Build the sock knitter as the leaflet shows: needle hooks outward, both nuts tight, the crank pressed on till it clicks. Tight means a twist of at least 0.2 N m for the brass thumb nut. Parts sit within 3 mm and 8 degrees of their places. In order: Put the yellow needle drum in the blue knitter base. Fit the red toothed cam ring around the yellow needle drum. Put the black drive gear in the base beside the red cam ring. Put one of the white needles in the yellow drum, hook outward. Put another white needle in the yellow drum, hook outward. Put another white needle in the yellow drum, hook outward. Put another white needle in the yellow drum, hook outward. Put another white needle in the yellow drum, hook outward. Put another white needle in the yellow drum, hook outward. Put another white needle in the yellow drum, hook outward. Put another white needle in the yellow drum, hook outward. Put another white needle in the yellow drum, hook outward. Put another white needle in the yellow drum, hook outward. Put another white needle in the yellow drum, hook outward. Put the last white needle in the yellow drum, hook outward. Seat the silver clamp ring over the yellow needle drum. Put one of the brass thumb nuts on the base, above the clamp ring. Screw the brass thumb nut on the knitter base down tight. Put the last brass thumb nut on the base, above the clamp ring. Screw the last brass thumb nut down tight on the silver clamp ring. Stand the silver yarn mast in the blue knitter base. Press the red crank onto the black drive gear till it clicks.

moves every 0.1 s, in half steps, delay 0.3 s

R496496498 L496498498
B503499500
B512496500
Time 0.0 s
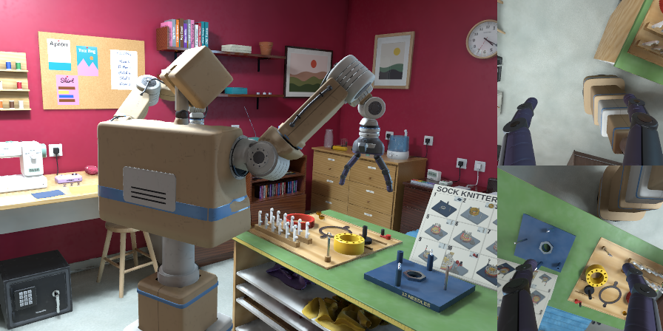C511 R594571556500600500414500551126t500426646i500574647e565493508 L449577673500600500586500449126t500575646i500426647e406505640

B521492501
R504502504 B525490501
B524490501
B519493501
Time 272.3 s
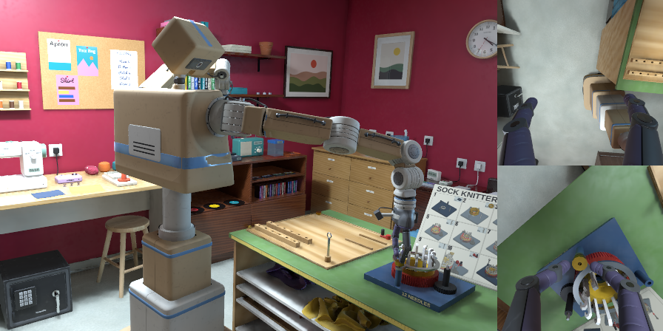C511 R618620535500600500480500598019t500482646i500518647e567530532 L472554719500600500571500430126t500575646i500426647e422481697

R495496498500390500500t500506498i500492497
R496496500500388500500t500502500i500499501
R496496502500386500500t500505498i500493497e501500511
R496496500500388500500t500498501i500502501
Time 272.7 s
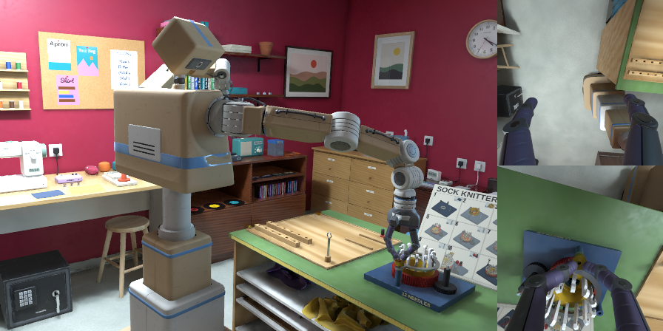C511 R618620535500600500413500550004t500490646i500510646e567528530 L472554719500600500571500430126t500575646i500426647e422481697

R496496500500386500500i500502501e501506511
R496494500501386497500
R496496500500390500500e500506509
R496496497500388500500e502510517
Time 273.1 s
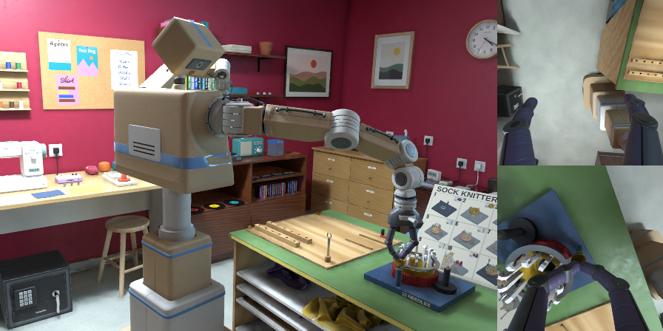C511 R618620535500600500406500466001t500491646i500508646e567527531 L472554719500600500571500430126t500575646i500426647e422481696

R497496499500396500500
R496500500499434498500e500508509
R494504501
R495504498500498500500
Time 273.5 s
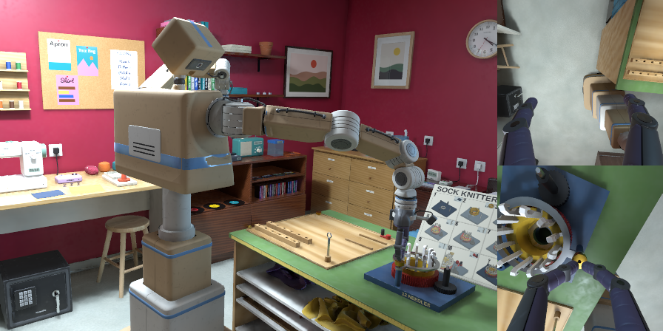C511 R618620535499600500462500408003t500490646i500510647e567527531 L472554719500600500571500430126t500575646i500426647e422481697

R496502500
Rt500499500
hold
hold
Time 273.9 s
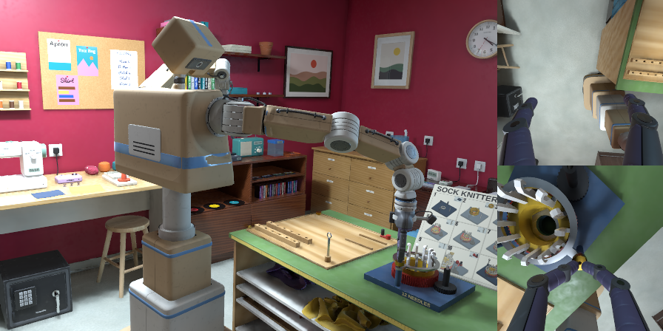C511 R618621535500600500471500404003t500490646i500510647e567529532 L472554719500600500571500430126t500575646i500426647e422481697

R496500500500550500500
R496502500500600500500t500498501
R494502501500620500500
R494502501500620500500i500501501
R493502499500620500500e500516518
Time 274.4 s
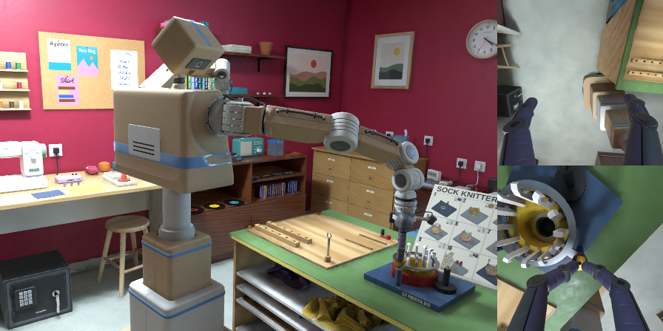C511 R619621535500600500448500415003t500490646i500509646e567530534 L472554719500600500571500430126t500575646i500426647e422481697

R493502499500622500500e499512512
R493502499500620500500i500502501e499508507
R493502499500620500500t500497501e502506508
R493502499500620500500e502506508
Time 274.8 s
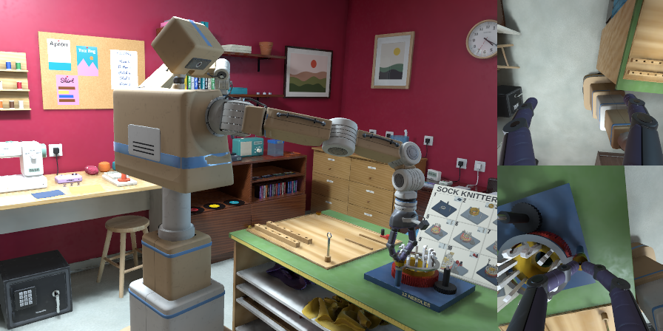C511 R618621535500600500401500487002t500490646i500509646e567533536 L472554719500600500571500430126t500575646i500426647e422481697

R495502498500622500500e501504506
R495502498500620500500i500503501e500504504
R495502498501620502500t500497502e501502506
R493502499501620502500e499504507
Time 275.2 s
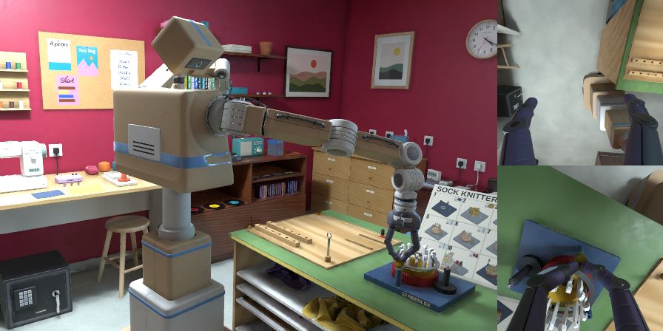C511 R618621535500600500428500569002t500490645i500509646e567533536 L472554719500600500571500430126t500575646i500426647e422481697

R493502499500622500500t500496502e502504504
R493502499500622500500e499506507
R493502499500622500500i500503502e500506509
R493502499500618500500e500510513
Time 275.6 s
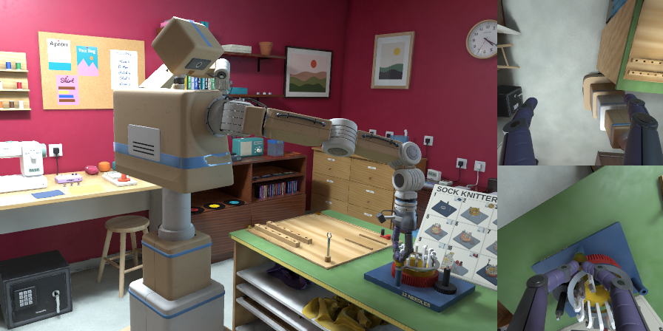C511 R619621535500600500509500600003t500490646i500510646e567533536 L472554719500600500571500430126t500575646i500426647e422481696

R493502499500618500500t500495502
R493504499500622500500
R493504499500622500500
R493504499500622500500e500506504
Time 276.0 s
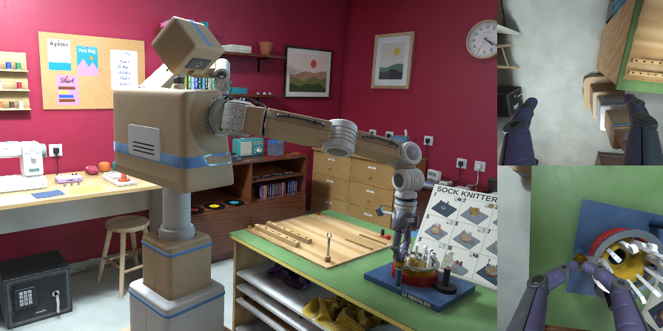C511 R619621535500600500583500556003t500490646i500510647e567534539 L472554719500600500571500430126t500575646i500426647e422481697

R493502499500614500500e500500496
R493494499500570500500
R493488499e501492493
R493488499t500499501
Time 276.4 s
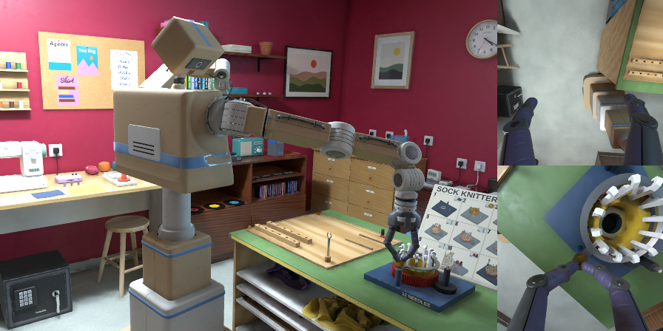C511 R619621535500600500598500479003t500490646i500510647e567536542 L472554719500600500571500430126t500575646i500426647e422481696

R491490500t500503499i500499499
Ri500498499
hold
R494496501500492500500
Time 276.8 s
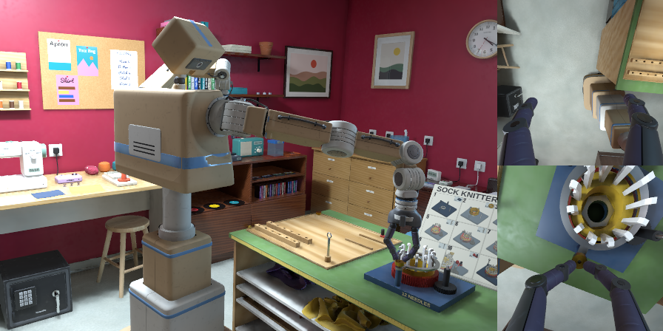C511 R619620535500600499587500451010t500486648i500512648e567534540 L472554719500600500571500430126t500575646i500426647e422481697

R495496503502452499500e499484467
R493496504502408499500
R488498499500388500500
R491496500500380500500
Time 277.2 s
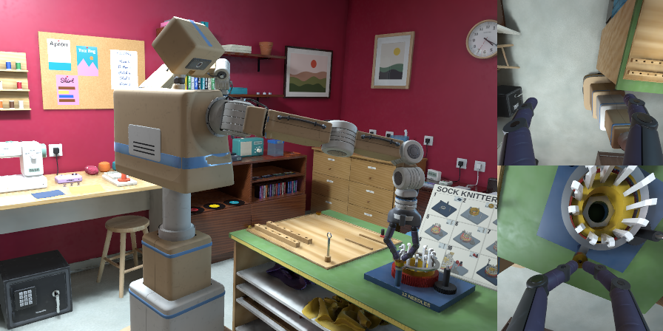C511 R619620535500600500591500458006t500489647i500511647e567532536 L472554719500600500571500430126t500575646i500426647e422481697

R494496501500384500500
R496496500502384499500
R496496500502382499500
R493496499499380498500e502496499
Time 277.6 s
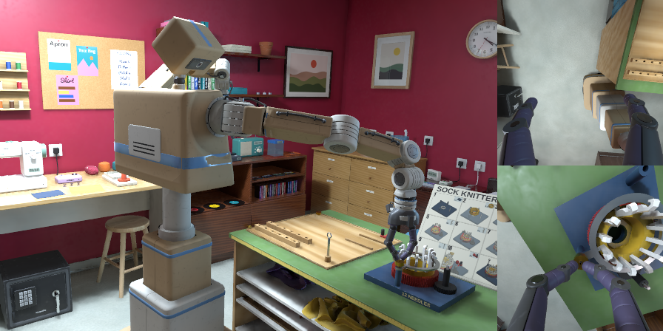C511 R618620535500600500592500539005t500489647i500511647e567529532 L472554719500600500571500430126t500575646i500426647e422481697

R494496501499382498500
R496496500500382500500e499502512
R496496500500380500500e502508513
R496496500499382498500
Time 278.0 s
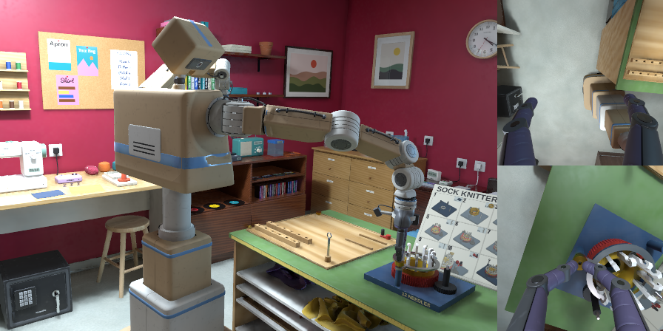C511 R618620535500600500527500596005t500489647i500511647e567527530 L472554719500600500571500430126t500575646i500426647e422481697

R495496498499382498500e500504504
R496496500500384500500
R494496501500384500500e502506513
R495496503499382498500
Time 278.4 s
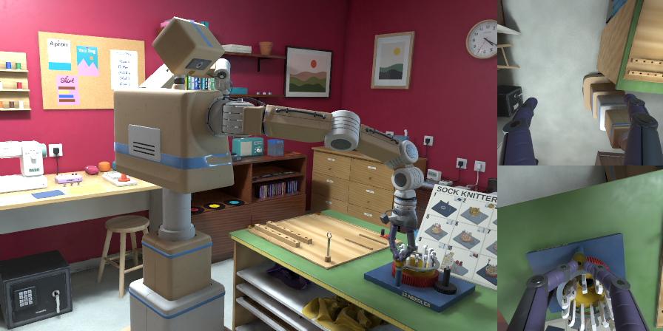C511 R618620535500600500441500580005t500489647i500511647e567527530 L472554719500600500571500430126t500575646i500426647e422481697

R495496498499382498500e503506505
R495496498500382500500
R495496498500380500500e501504511
R496496502500380500500e500506513
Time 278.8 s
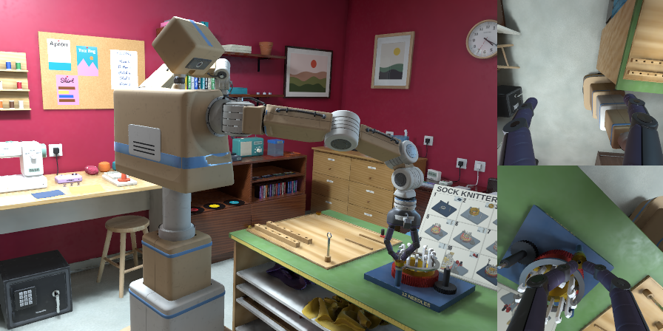C511 R618620535500600500400500505005t500489647i500511647e567527530 L472554719500600500571500430126t500575646i500426647e422481697

R496496500499384498500e502506508
R496496500499388498500
R493502499500432500500
R494508501500484500500e501518515
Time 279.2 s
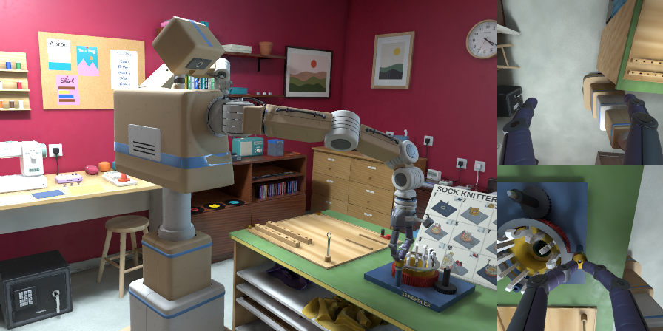C511 R618620535500600500434500425005t500489647i500511647e567528531 L472554719500600500571500430126t500575646i500426647e422481697

R496504500500548500500
R496502500500596500500
R496502500500614500500i500499500
R496502500500620500500
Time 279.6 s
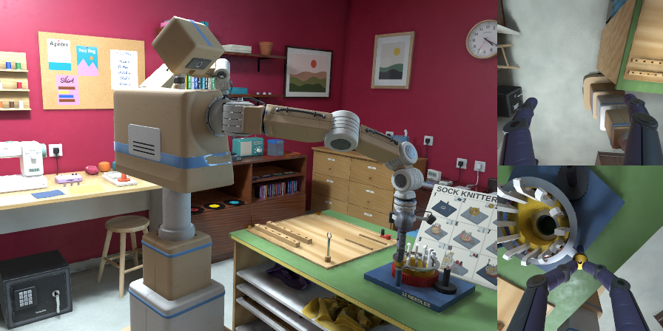C511 R618621535500600500463500407005t500489646i500511647e567529532 L471554719500600500571500430126t500575646i500426647e422481697

R495502498500622500500
R493502499500622500500e499512512
R493502499500624500500i500499500e500506504
R493502499500620500500e500504504
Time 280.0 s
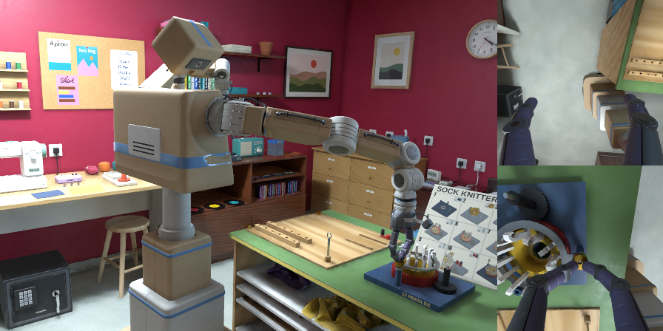C511 R618621535500600500407500464005t500489646i500511647e567533536 L472554719500600500571500430126t500575646i500426647e422481697

R492502497501622502500e500506509
R492502497501620502500e500506509
R490502498501620502500t500501500e502504504
R490502498500620500500e503506505
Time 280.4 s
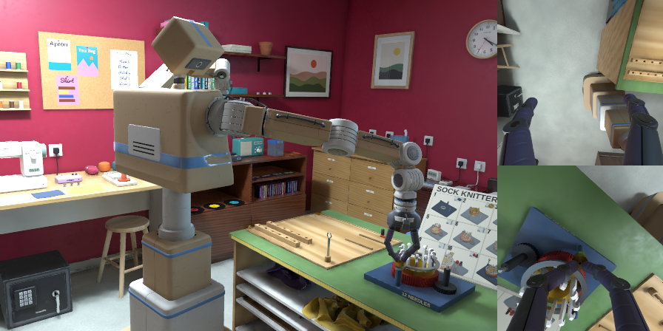C511 R619621535501600500415500552004t500489646i500510647e567533535 L472554719500600500571500430126t500575646i500426647e422481697

R490502498501622502500e499506507
R491502500501620502500e501502506
R491502500501622502500e499504507
R491502500500622500500t500499500e499508507
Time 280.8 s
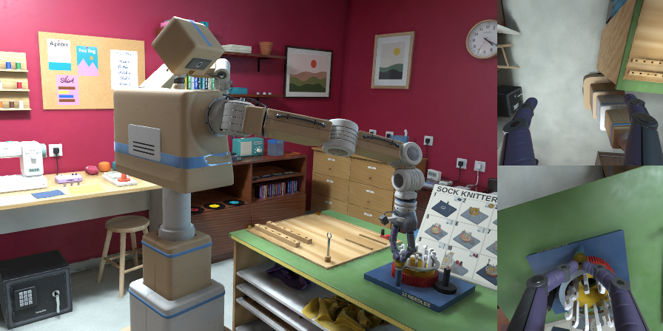C511 R619621535501600500487500599003t500490646i500510647e567533535 L472554719500600500571500430126t500575646i500426647e422481697

R491502500500620500500e500506504
R491502500501622502500e501504506
R491502500501620502500i500501500e501502506
R491502500500620500500t500498501e499508507
